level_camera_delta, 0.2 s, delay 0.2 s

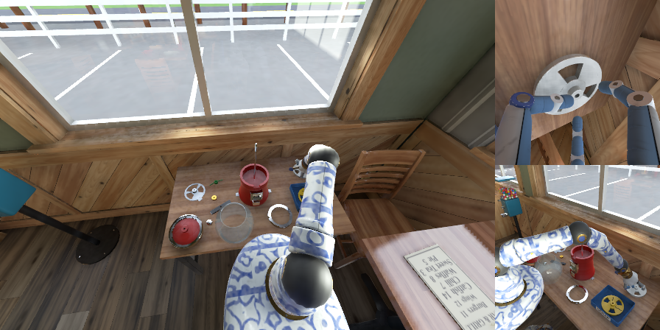R 372 844 712, 18 84 52, 30 -55 78, 53, tips 0 -15 132, 39 22 147, -39 22 147. Base. Head -7 49. Camera 883, 0 75 66, 100 0 0

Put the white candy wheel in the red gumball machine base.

R500510500500500500501t500500500i500500500m500500500 B500500500
